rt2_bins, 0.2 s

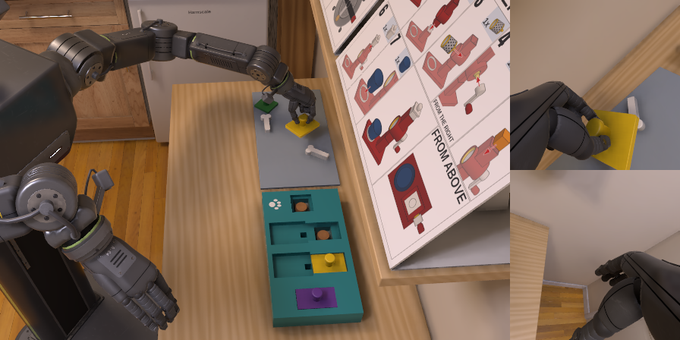R 544 -164 414, 0 0 -100, 100 0 0, 81, tips 13 -10 103, 18 89 104, 3 90 105, -11 90 102, -24 88 86. L 458 565 100, 6 -1 -100, -88 -48 -5, 6, tips 13 -27 104, 13 -53 105, 6 -37 55, -8 -35 49, -18 -34 45. Base. Camera 857 -400 1093, -32 57 -76, 87 49 0

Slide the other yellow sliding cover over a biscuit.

0 128 128 128 128 128 128 0 128 128 128 128 128 128 128 128 128 128 128 128 128 128 128 141 94 132 127 125 110 255 128 128 128 128 128 128 128 128 128 128 128 128 128 128 128 128 128 128
